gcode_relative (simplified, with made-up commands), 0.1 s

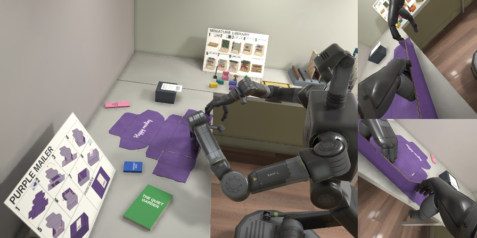R 500 -186 833, 8 2 -100, 97 21 8, 58, tips 14 10 124, 21 83 125, 4 84 125, -12 84 122, -28 87 110. L 535 13 797, 1 0 -100, -7 100 0, 44, tips 14 -17 124, 21 -75 125, 4 -76 125, -12 -77 122, -28 -78 110. Base. Camera 367 1104 1658, 20 -81 -56, -95 -30 9

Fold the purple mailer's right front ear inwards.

T1 G91 G1 X3.7 Y14.4 Z0.0 A0.1 B0.0 C-1.3 S58.8
T2 G91 G1 X0.3 Y0.0 Z-0.2 A0.0 B0.0 C0.0 S43.0
